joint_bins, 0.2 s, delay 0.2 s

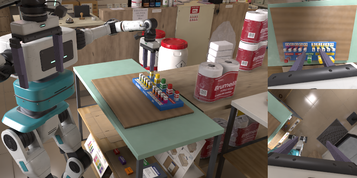R joints -20 142 44 74 -45 111 -158, 410 -332 457, 0 0 -100, 0 -100 0, 128. L joints 96 89 -82 103 -87 103 -106, 364 500 185, 1 0 -100, -87 49 -1, 60. Torso joints 341. Base. Camera 986 -836 788, -42 79 -45, 87 49 3

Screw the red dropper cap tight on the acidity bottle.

128 128 128 128 128 128 128 255 129 130 130 132 130 130 131 119 128 128 128 128
